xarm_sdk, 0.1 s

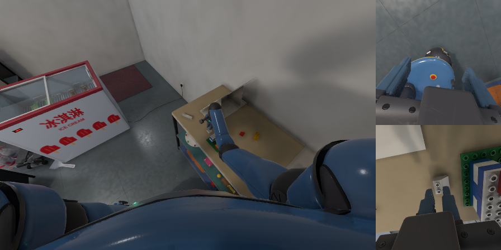R 595 -235 906, 0 0 -100, -87 -50 0, 17. L 121 452 652, 0 0 -100, 98 -18 0, 94. Base. Camera 100 -8 1732, 54 -6 -84, -11 -99 0
right.set_servo_cartesian([595.0, -235.1, 905.7, 179.9, 0.1, -60.0])
right.set_gripper_position(157)
left.set_servo_cartesian([121.0, 452.1, 651.5, -180.0, 0.1, 79.9])
left.set_gripper_position(850)
base.move(0.0, 0.0, 0.0)

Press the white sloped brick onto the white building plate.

right.set_servo_cartesian([596.2, -234.2, 893.4, 179.9, 0.1, -60.0])
right.set_gripper_position(121)
left.set_servo_cartesian([120.9, 452.2, 651.5, -180.0, 0.1, 79.9])
base.move(0.1, 0.1, 0.0)
